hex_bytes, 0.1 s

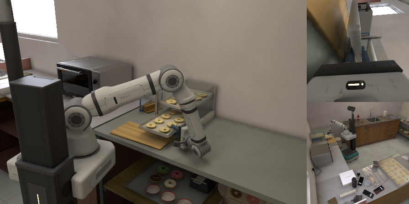R 114 646 1321, -52 0 85, -2 -100 -1, 19. Base. Camera 719, 1 35 94, 100 -2 0

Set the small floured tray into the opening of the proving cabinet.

7787EA840800800800FFF800800800
